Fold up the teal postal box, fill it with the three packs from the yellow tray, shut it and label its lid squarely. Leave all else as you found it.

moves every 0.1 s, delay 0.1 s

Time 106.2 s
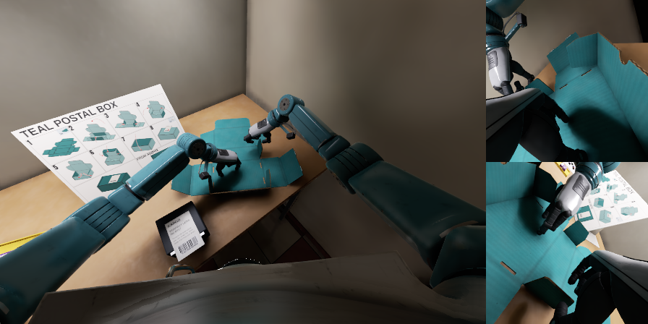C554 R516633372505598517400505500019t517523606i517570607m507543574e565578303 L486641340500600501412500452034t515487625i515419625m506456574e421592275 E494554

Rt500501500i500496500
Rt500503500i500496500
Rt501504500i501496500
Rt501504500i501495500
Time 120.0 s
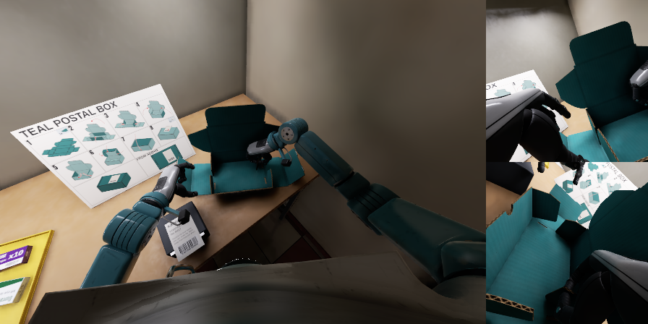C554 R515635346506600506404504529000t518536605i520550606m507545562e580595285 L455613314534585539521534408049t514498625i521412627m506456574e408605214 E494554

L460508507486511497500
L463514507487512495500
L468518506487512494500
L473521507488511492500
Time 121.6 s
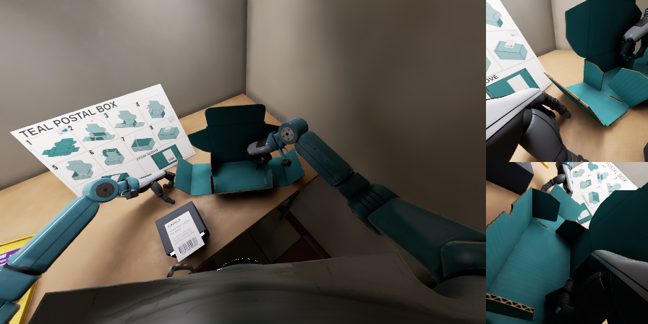C554 R515635346506600506404504529000t518536605i520550606m507545562e580595285 L440641319558581488485496401049t514498625i521412627m506456574e390593232 E494554

L510501502
hold
Li499501500
Li499502500
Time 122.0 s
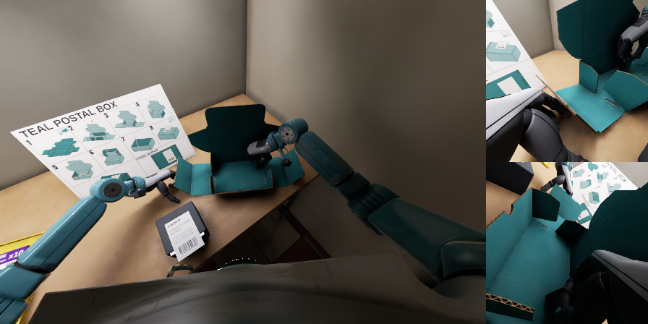C554 R515635346506600506404504529000t518536605i520550606m507545562e580595285 L442641319558581488485496401048t514498625i520413627m506456574e391594232 E494554

Li498503500
L501501501i498504500
L504501502499500500500
L506501502
L506501501
L505502501
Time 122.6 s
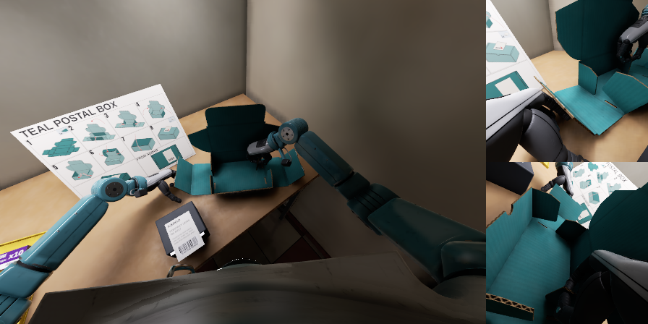C554 R515635346506600506404504529000t518536605i520550606m507545562e580595285 L444641320558581488486496401047t514498625i519416627m506456574e391595233 E494554

L504502501
L504501501
L503499501
L502497501
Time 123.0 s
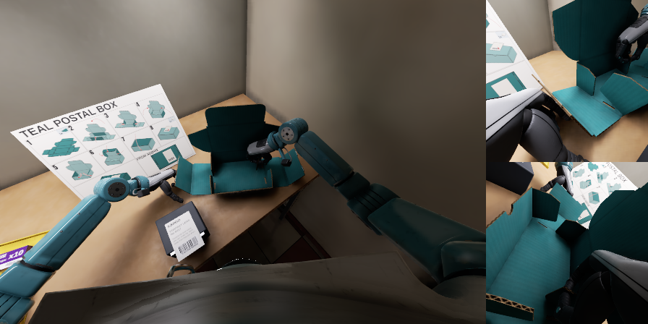C554 R515635346506600506404504529000t518536605i520550606m507545562e580595285 L445641320558581488486496401047t514498625i518417627m506456574e392595233 E494554

L502495501
L503493502
L504492502501499500500i500501501
L505491501503497501500
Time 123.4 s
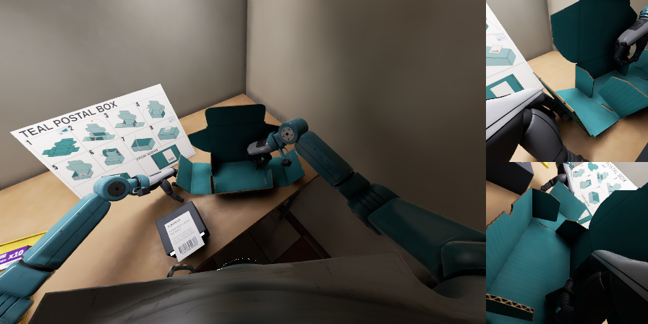C554 R515635346506600506404504529000t518536605i520550606m507545562e580595285 L446638320558581488486495401047t514498625i518417627m506456574e392595233 E494554

L506490499505495502500
L508489498506493502500
L510487497506492502500
L508489498505493501500
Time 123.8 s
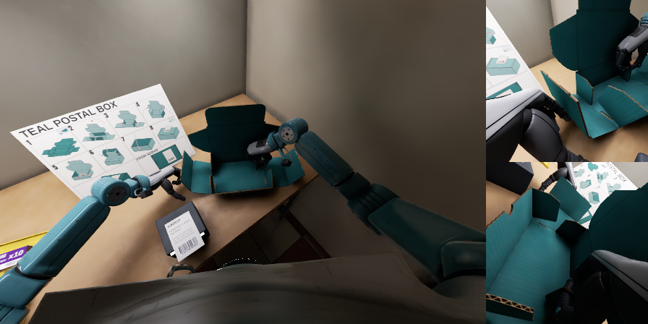C554 R515635346506600506404504529000t518536605i520550606m507545562e580595285 L449634319556583499494503400047t514498625i518417628m506456574e393596228 E494554

L505494500
hold
hold
hold
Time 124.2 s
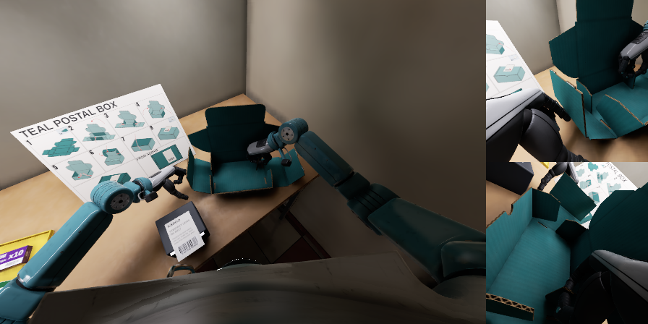C554 R515635346506600506404504529000t518536605i520550606m507545562e580595285 L451632319556583504499506400046t514498625i518417628m506456574e394597226 E494554

L506497498502495501500
L512493495503489501500
L518488494503490501500
L520486495503493502500
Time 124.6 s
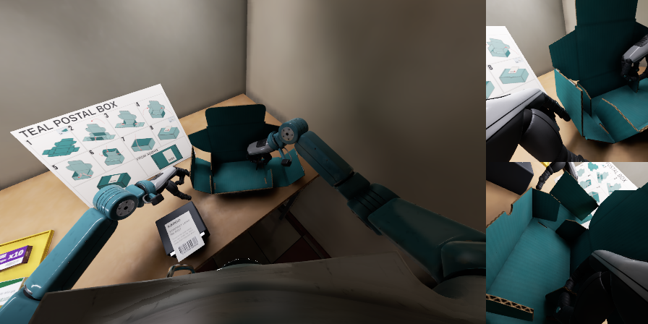C554 R515635346506600506404504529000t518536605i520550606m507545562e580595285 L455629318554583513510509401047t514498625i517417628m506456574e400602222 E494554

L523489494506492502500
L525492492509490502500
L525495492511489502500
L523498494512488503500
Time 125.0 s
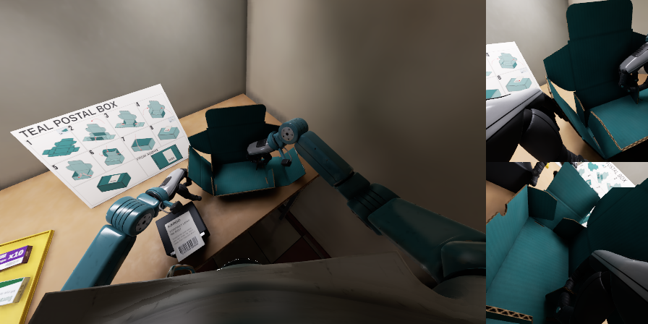C554 R515635346506600506404504529000t518536605i520550606m507545562e580595285 L463625315548583530523521405046t514498625i517417628m506456574e417608213 E494554

L521500495513488503500e550506469
L520501496513489504500e545501472
L519502498512490505500e543497476
L517502499511491505500e541495480
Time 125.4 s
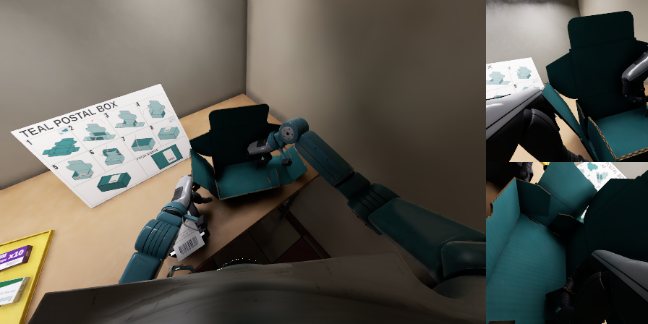C554 R515635347506600506404504529000t518536605i520550606m507545563e580595285 L470625314536576554539541417046t514498625i517419628m506456574e436610201 E494554

R500513497i504481486 L513502500507495503500e527497488
hold
hold
hold
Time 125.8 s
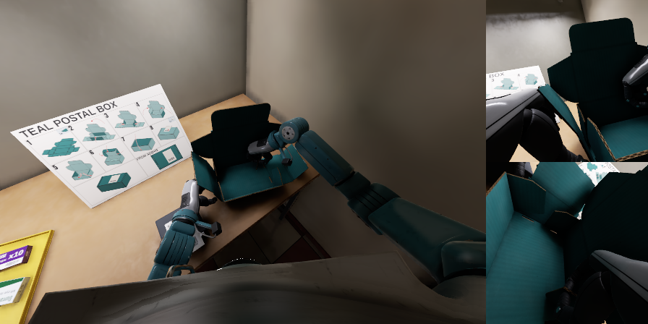C554 R515634347506600506404504529000t518536605i520550606m507545563e580595285 L472625313533574559541545421046t514498625i517419628m506456574e443608197 E494554

L498501504495504500500e473504515
L492500505490509499500e450505528
L487500506487512498500e441502534
L486499506486512497500e443497535
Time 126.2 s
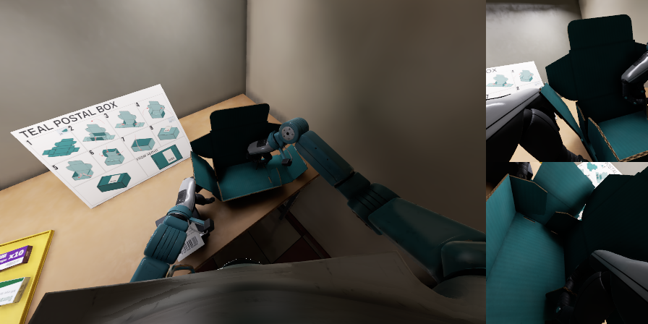C554 R515635347506600505404504529000t518536605i520550606m507545563e580595285 L468625314542579544532532411046t514498625i517419628m506456574e426609205 E494554

L485499507487512498500
R501512497 L484500507489511499500
L489500505
L496500502497502500500
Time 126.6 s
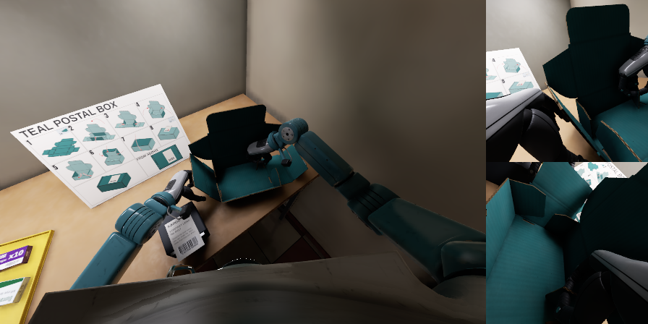C554 R515635346506600506404504529000t518536606i520550606m507545563e580595285 L464625315548583529523521405046t514498625i518419628m506456574e409606216 E494554

R501513497
hold
hold
hold
L501500502
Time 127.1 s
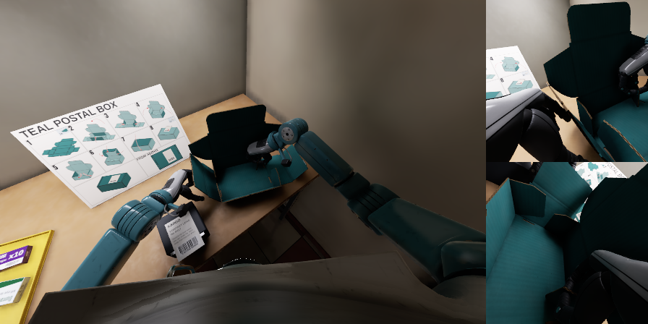C554 R515635346506600506404504529000t518536606i520550606m507545563e580595285 L463625315548583529522520405046t514498625i518418628m506456574e408606217 E494554

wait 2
L500500501
hold
R500501501500500500500
R501501500499500500500
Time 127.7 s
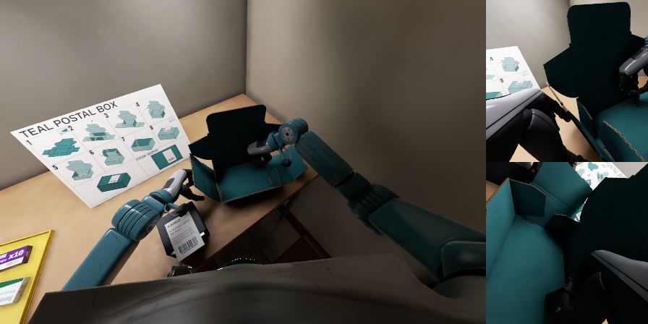C554 R515635346506600506404505529000t518536606i520550606m507545563e580595285 L463625315548583528522520405046t514498625i518419628m506456574e408606217 E494554

R501501499498500500500
R501502498497500499500
R499501500496500499500
R498500501495500498500
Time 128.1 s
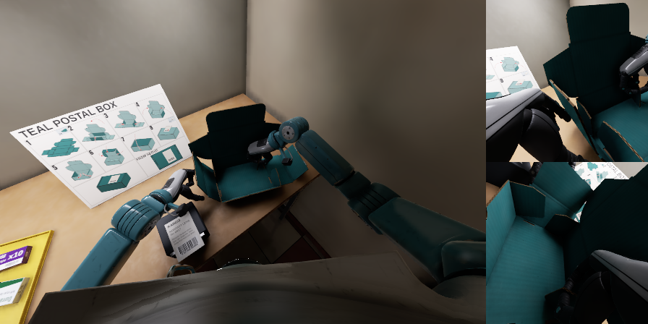C554 R515634346507600503405506529000t518536606i520549607m507545563e579594286 L463624315548583528522520405046t514498625i518418628m506456574e408606217 E494554

R499500501496499498500
R501501500497496499500
R503502499499493500500
R504502498499490501500
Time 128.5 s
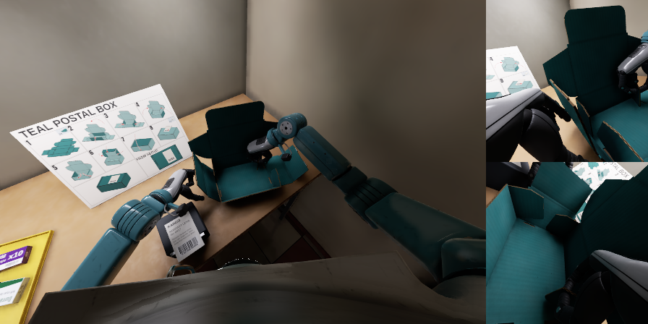C554 R516634346508600498403508524000t518536606i520549607m507545563e578592288 L463625315548583528522520405046t514498625i518418628m506456574e408606217 E494554

R505502497499488501500
R506502498500487501500
R506502498500487500500
R505502499500489500500
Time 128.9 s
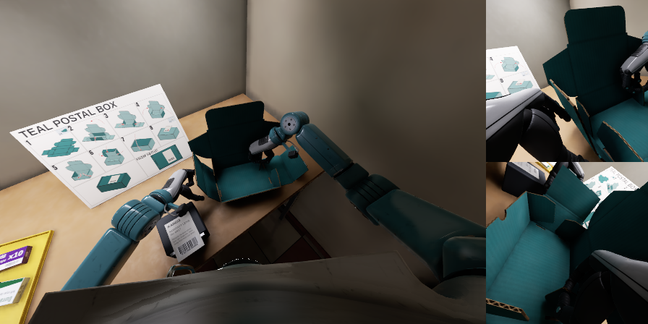C554 R518634345507600500400507506000t518536606i520549607m507545563e579590290 L463625315548583528522520405046t514498625i518418628m506456574e408606217 E494554

R504502499499491501500
hold
R501502500500498500500
hold
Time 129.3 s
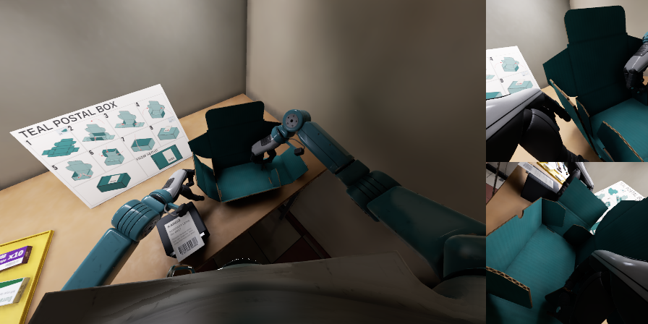C554 R519634345506600500400506498000t518536606i520549607m507545563e579590291 L463625315548583528522520405046t514498625i518418628m506456574e408606217 E494554

hold
L500500501
R499502501 L499500502 B499498502
R498502502500500499500 L498500504500501499500 B497496503
R498502502500501499500 L497500505 B496494505
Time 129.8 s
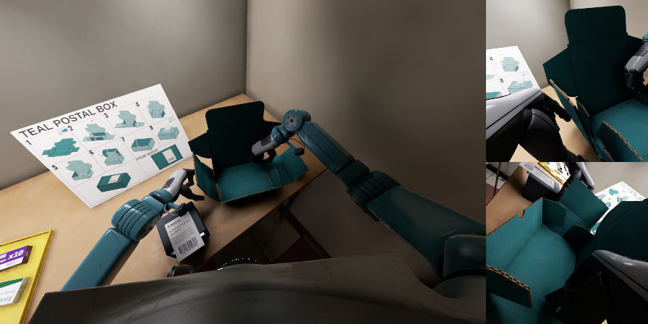C554 R519634346506600500400506498000t518536606i520549607m507545563e578589291 L463625316548583528522520404046t514498625i518418628m506456574e408605217 E494554

R497502503 L496500506501501500500 B496492506
R496502504500502500500 L495500508501502501500 B495490508
R496502505500502500500 L494500509500502500500 B493489509
R496502505500502500500 L494500509500502500500 B493488510
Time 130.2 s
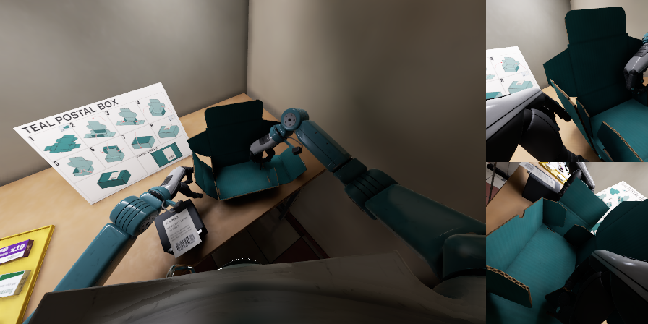C554 R517634347507600500400507500000t518536606i520549607m507545563e577589292 L461625318549583528520520404046t514498625i518418628m506456574e406604220 E494554

R496502505500502500500 L493500509500502500500 B493487510
R495502505500502500500 L493501510500502500500 B493487510
R495501505500502500500 L494500510500502500500 B493487510
R496502505500502500500 L494500510500502500500 B493488509
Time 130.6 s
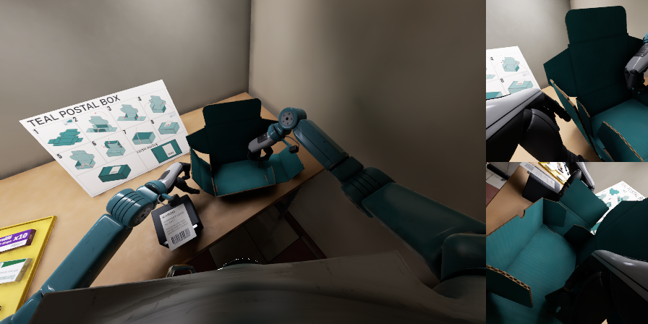C554 R515634349506600499400506503000t518536606i520549607m507545563e575588293 L458625322550583526517520404046t514498625i518418628m506456574e402602224 E494554

R496502505500502500500 L495500509500502500500 B493489509
R496501505500502499500 L495500508500502500500 B494490508
R497501504 L496500507 B495491507
R498501503500501500500 L496500506500501500500 B496493506
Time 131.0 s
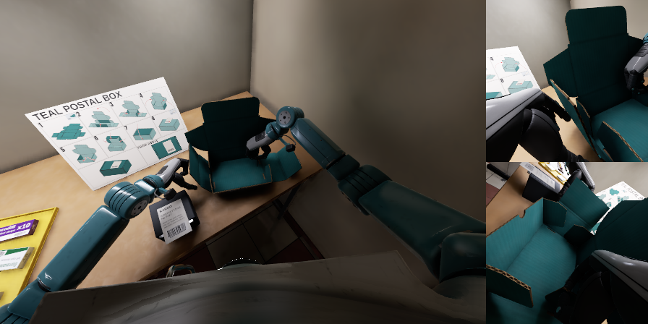C554 R514634351507600499400507506000t518536606i520549607m507545563e573588294 L456624326550583525514520403046t514498625i518418628m506456574e399601227 E494554

R498502502500501500500 L498500504 B497495504
L499500502500501500500
R499501501 L500501501
hold
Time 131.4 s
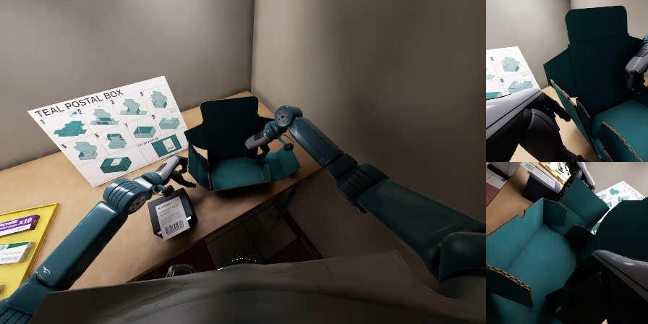C554 R513634352507600499400507507000t518536606i520549607m507545563e572587294 L455625327551583524513520403046t514498625i518418628m506456574e398600229 E494554

hold
hold
R500500500 L503499492503500499500
L507499484506500498500
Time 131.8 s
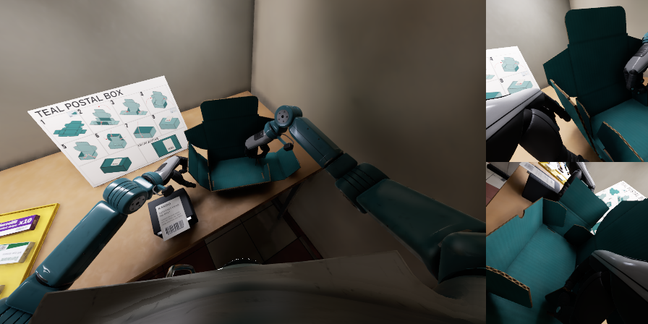C554 R513634352507600499400507507000t518536606i520549607m507545563e572587294 L456624326551582526513522403046t514498625i518418628m506456574e398600227 E494554

L509499480508500498500
L509499481508500499500
L512500483506496499500
L516500486505492499500
